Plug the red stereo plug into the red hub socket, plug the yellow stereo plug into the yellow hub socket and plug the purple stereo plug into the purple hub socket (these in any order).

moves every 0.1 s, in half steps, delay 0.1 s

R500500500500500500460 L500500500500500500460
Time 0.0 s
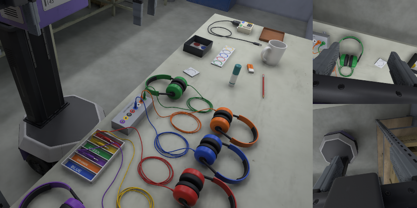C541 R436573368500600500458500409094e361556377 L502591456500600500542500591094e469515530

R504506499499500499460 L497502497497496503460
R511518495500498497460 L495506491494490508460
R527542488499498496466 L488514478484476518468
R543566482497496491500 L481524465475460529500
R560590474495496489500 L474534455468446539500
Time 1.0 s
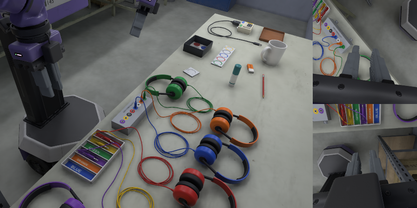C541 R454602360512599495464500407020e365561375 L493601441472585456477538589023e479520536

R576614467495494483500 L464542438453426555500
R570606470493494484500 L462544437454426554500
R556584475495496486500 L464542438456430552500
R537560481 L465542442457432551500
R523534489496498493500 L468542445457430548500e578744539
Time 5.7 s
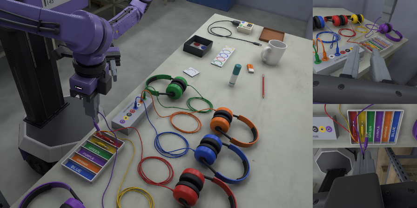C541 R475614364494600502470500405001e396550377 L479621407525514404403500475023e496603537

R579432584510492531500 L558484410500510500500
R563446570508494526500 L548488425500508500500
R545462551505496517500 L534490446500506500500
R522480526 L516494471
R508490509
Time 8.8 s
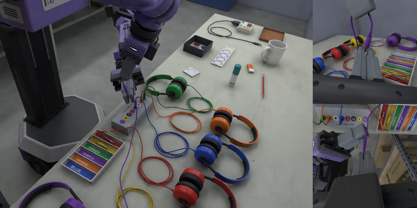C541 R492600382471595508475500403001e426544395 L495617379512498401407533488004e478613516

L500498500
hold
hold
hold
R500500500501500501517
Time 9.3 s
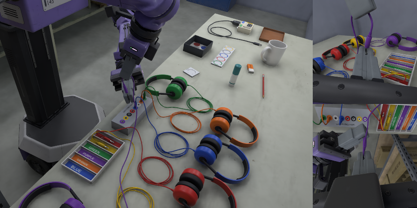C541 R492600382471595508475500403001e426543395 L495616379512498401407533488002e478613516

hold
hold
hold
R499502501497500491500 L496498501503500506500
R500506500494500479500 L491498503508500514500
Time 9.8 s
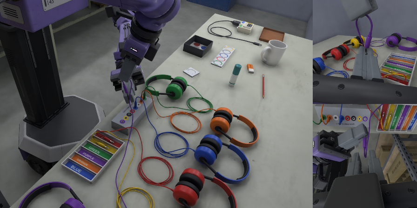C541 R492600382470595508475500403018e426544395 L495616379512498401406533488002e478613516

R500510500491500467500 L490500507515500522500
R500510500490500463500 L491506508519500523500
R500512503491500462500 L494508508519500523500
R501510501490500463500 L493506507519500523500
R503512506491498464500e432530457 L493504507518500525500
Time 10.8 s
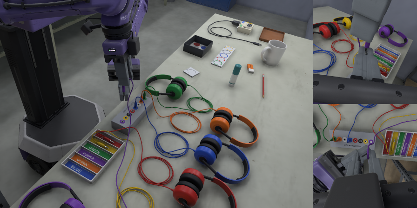C541 R493606384518598496477500403018e401561376 L492618381509523403400504492002e492584516

R496520496e482560495 Le500474494
R499518499 L497500503503500503500
R501512501
R501508501500500500482
hold
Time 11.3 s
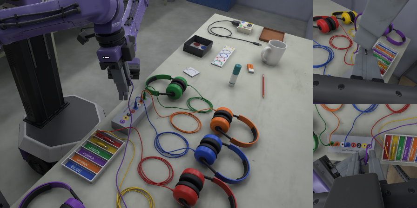C541 R492609382525597494475500403018e398574374 L491618382508527404400500491002e492578515

hold
hold
hold
hold
hold
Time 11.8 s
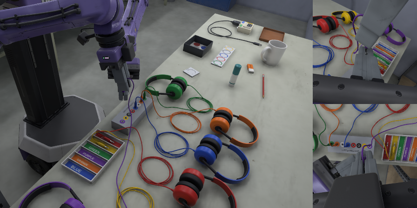C541 R492610382525597493475500403007e397574374 L491618382508527404400500492002e492578515

L500498500500500500514
hold
hold
L500500500
L500500503
L498496513
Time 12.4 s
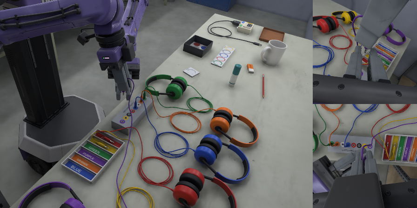C541 R492610383525597494475500403007e398574374 L491618382508527404400500491016e492578514

R500502500 L496494525499500499508
R500514497500504500500e499524501 L489494549497498500500
R500530494500508500500e504546504 L478500570494494500500
R499554490500512500500e503574509 L461512587490488498500
R498572486500514500500e501586513 L446524592487482498500e523558566
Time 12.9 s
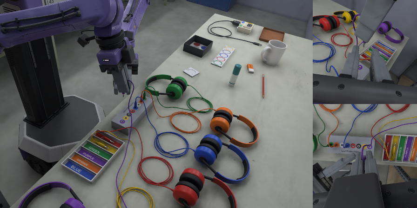C541 R492612382525597494473500404007e398578374 L489617389509526404400500490024e496578521

R498580486500514500500e498584516 L436534593486480497500e512574560
R499572490499510499500e495568515 L436536587484480498500e504574548
R499554496e495546513 L450528569486482497500e498560532
R500536500e497528508 L465520547490488498500
Re498514504 L481510523
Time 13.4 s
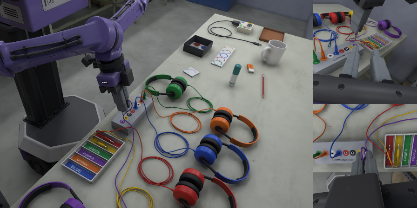C541 R492627380524597492465500406007e397594377 L477623408523516404403501477024e499591534

R500508500
hold
hold
hold
R500506500501500501500
R499512499503500503500
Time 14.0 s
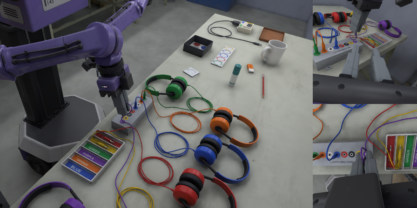C541 R492629380524597491465500406007e397595378 L474625411526514404403501474024e499593535

R499516499
R499514499
R500514500
R499514501
R499518501
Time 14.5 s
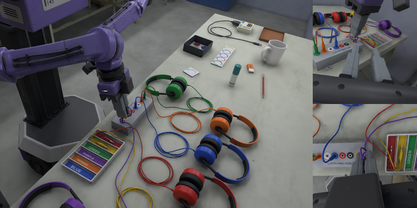C541 R492633379523597492465501406007e397596378 L474625411526514404403501474024e499593535

R500520500
R500524500e498518507
R500528500e500522508 L500502500500498500500
R500526500
R500528500 L501502499
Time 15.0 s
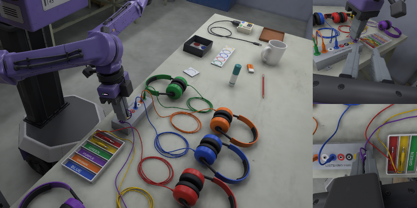C541 R492635379524597492465501406007e397599379 L474625412526514405404501474024e499593535

R500526500
L501500499
R499512501
R499504501
R499498501
R499496501
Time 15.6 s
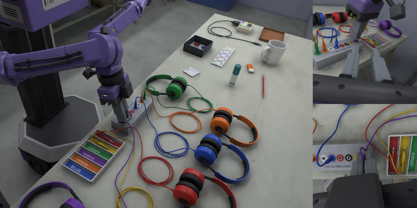C541 R492636379524597492465501406007e396599379 L474625412526514405404501473024e499593535

R499500501
R499504501
hold
hold
R499502501
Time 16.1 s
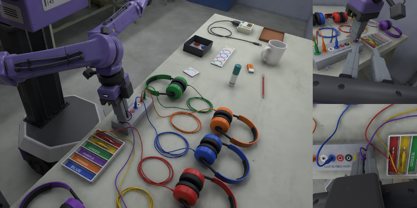C541 R492636379524597492465501406007e397599379 L474625412526514405404501473024e499593535

hold
hold
R499502501501500501510
R499502501501500501507
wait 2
R499496501
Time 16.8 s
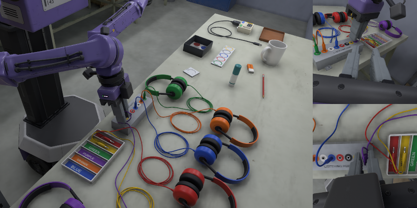C541 R492637379523597493465501406014e397599379 L474625411526514405404501473024e499593535

R494490503
R486476508
R474460513
R463450513500500500506
R455448504
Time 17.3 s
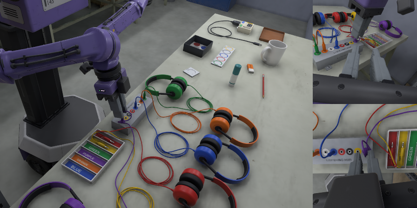C541 R489632381523597493465501406017e395598378 L475625411526514405404501473024e499593535

R451466480499498499500
R456494448499496499500
R464520432497496500500e451482491
R478526436e465476492
R487520457e478478494
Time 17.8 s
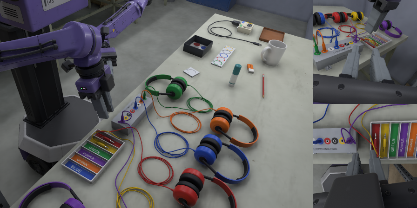C541 R480629373524597492467500406020e385593375 L474625411526514405404501473024e499593535

R495510477
R497502494
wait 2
R500500500
R494504503503504503500
R484510507507514513500
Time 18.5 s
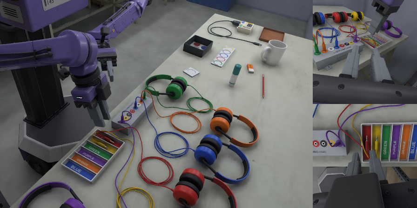C541 R478631369524597491467500406020e382590375 L474625411526514405404501473024e499593535

R468524513515528527500e523512504
R453536520521544540500e532524508
R451548524524548543500e535538514
R461552517519540535500e528538515
R483546508512524522500e524532513
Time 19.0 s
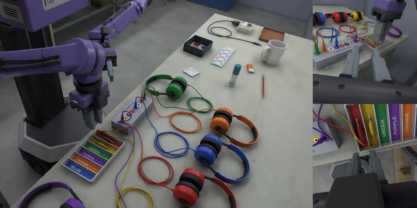C541 R470637372500600501444501417020e387594376 L475625411526514405404501473024e499593535

R502532496
R510518490
R513508490
R509502492
R507500496
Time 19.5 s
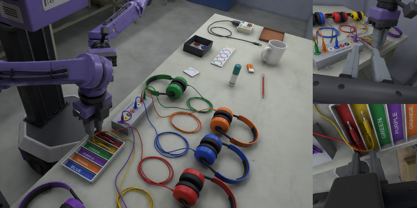C541 R471643371494600505438500422020e391598378 L475625411526514405404501473024e499593535

R503500497500500500480
hold
hold
hold
hold
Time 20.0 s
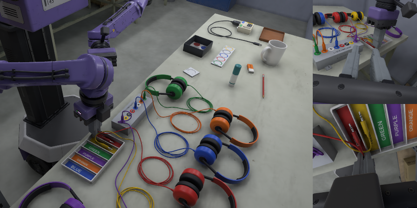C541 R471643371494600505438500422001e392598378 L474625411526514405404501473024e499593535

hold
hold
hold
hold
R500490506
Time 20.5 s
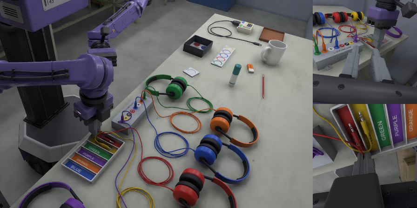C541 R471643371494600505438500422001e392598378 L474625411526514405404501473024e499593535

R497480511
R494458522503496503500
R491440531504492507500
R495418535510486513500
R505408534511482517500 L501500499
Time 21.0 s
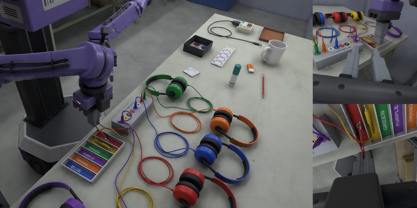C541 R470635375491599506440500420001e392595377 L474625411526514405404501473024e499593535

R530396521512480519500 L512496492500502500500
R556390507512482519500 L525492480500504500500
R581388498511484517500 L548484460500506500500
R590392503508486514500e619380545 L567478443500508500500e500488492
R587408528505488509500e603392554 L580474433500510500500e498482480
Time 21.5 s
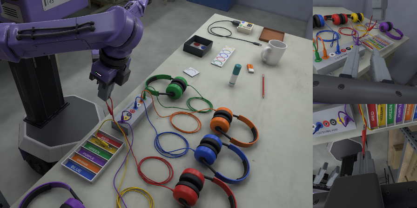C541 R480613378476596513452500412001e408579378 L480623407524514404403501476024e499592534

R575426556e582416555 L581474435500510500500e494484473
R554454570500496500500e554452543 L565478447500508500500e492484471
R536474562 L546482462500506500500
R519490537 L525490480
R508498517500500500500
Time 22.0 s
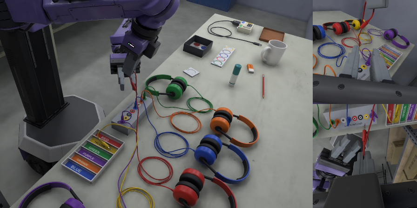C541 R494600389473595513456500410001e425561388 L494618395518514403402501482024e497589528

hold
L500500500
hold
hold
hold
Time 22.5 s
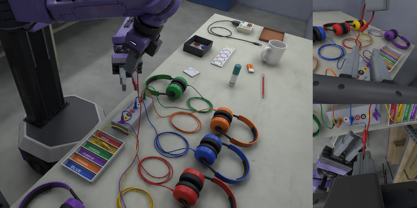C541 R494600390473595513456500410001e427561389 L495618394518514403402501482024e497589528

hold
hold
hold
L506498495496502490494
L510494488492506477500
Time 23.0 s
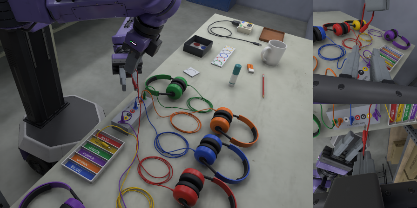C541 R494600390473595513456500410001e427561389 L495618394518514403402501482024e497589528

L520488478486512456500
L524482470481516441500
L525488471483512447500
L522496479488508461500
L516498482494504476500e459552483
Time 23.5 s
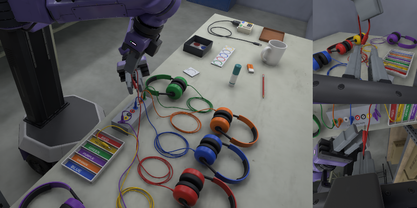C541 R494600390473595513456500410001e427561389 L499615388511499401406532489018e491602526

L512502483495502483500e485504478
L509498480496502484500e508460473
L506496480495504489500e511452473
L506496483e505464476
L502496487e501480483
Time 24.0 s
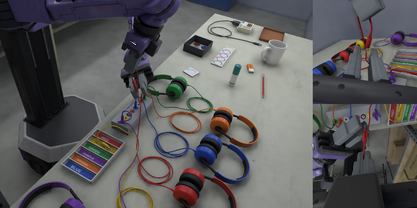C541 R494600390473595513456500410001e427561389 L502615384508494401410543490018e488604522

L499498493501500499493e499490490
hold
L500500500500500500496
hold
L500498500500500500497
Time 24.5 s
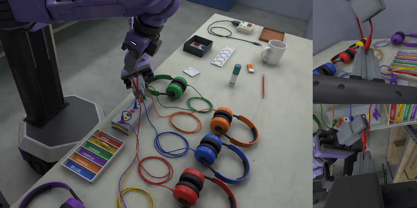C541 R494600390473595513456500410001e427561389 L502615383508494401410543490004e488601519

L500498500
hold
hold
hold
L500500500500500500504
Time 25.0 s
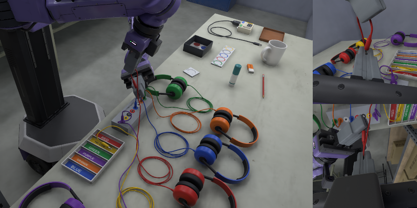C541 R494600390473595513456500410001e427561389 L502615383508494401411544490002e488601519

hold
hold
hold
hold
hold
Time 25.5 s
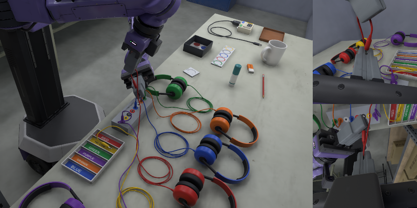C541 R494600390473595513456500410001e427561389 L502615383508494401411544490002e488601519

hold
hold
hold
hold
R500500500500500500517 L500498500500500500490
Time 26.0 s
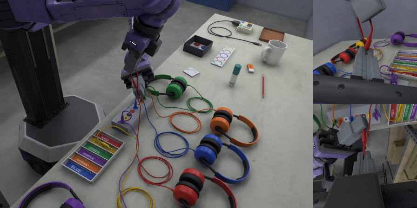C541 R494600390473595513456500410001e427561389 L502615383508494401411544490002e488601519

hold
hold
hold
hold
R500502500497498494500 L500502503504498504500
